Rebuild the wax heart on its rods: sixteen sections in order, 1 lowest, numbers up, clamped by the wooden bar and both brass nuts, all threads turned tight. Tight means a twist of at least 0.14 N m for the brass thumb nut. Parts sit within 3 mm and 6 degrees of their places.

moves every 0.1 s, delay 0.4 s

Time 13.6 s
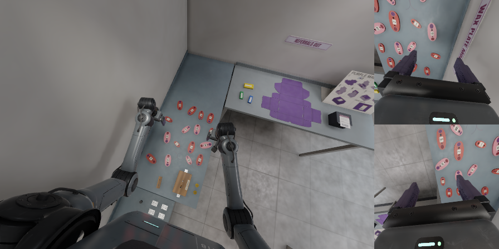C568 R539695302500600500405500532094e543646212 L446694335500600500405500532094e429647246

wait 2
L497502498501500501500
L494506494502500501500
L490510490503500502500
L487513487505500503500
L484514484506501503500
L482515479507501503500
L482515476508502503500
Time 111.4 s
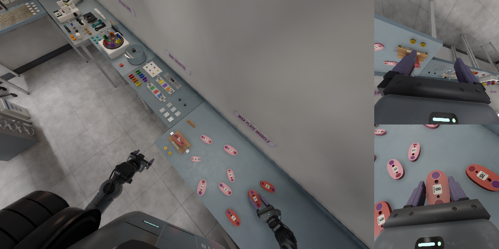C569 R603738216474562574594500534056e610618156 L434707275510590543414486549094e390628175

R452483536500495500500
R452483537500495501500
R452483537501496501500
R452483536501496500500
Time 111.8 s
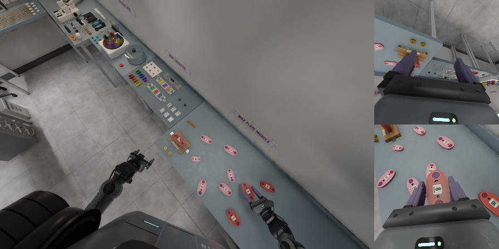C569 R586725229470562573592500539056e617609158 L434707275510590543414485549094e390628175

R451483536500495500500
R452482536500495500500
R453482536500496500500
R453483536500496500500
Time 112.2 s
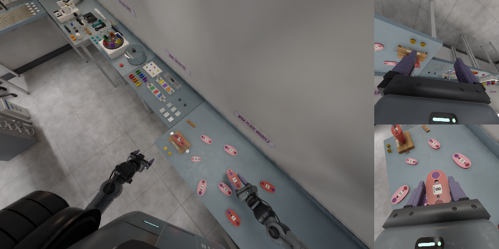C569 R565718246465561571589500545056e616612162 L434707275510590543414485549094e390628175

R452483537500496500500
R452482537500496500500
R452482536500496500500
R452483536500495501500
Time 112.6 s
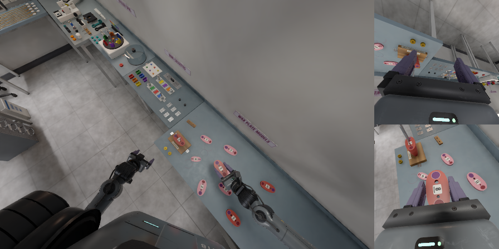C569 R544710262460561568586499551056e612621169 L434707275510590543414485549094e390628175

R452484536500495501500
R452485536500496500500
R451491536500496500500
R451498536500496500500
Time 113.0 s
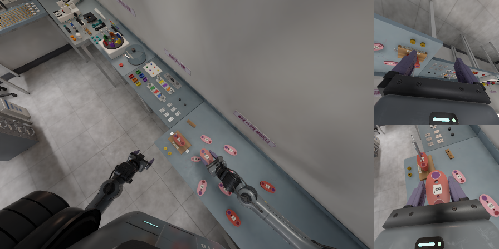C569 R525703276457561566583499555056e604633182 L434707275509590543414485549094e390628175

R455505534500496500500
R460510530500496500500
R470510522500497500500
R480506515
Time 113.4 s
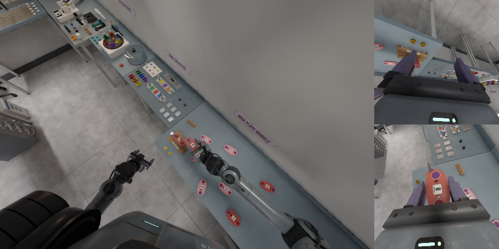C569 R501697294451561563579500562056e591641199 L434707275509590543414485549094e390628175

R491503507
hold
hold
hold
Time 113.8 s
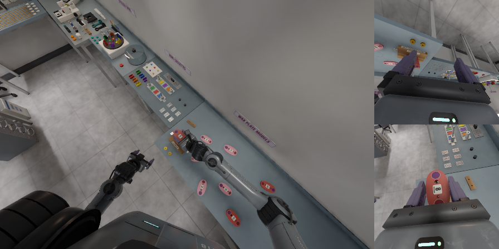C569 R483700308448561560575500566056e576645214 L434707276509590543414485549094e390628175

hold
R501502500
R501503499
R500504499
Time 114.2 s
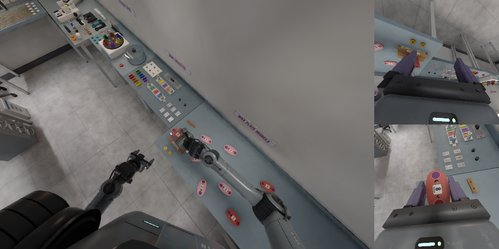C569 R481701310448561560575500566056e573645216 L434707275510590543414485549094e390628175

R500505500
R500505500501500500500
R500505499503500499500
R500505499504500499500
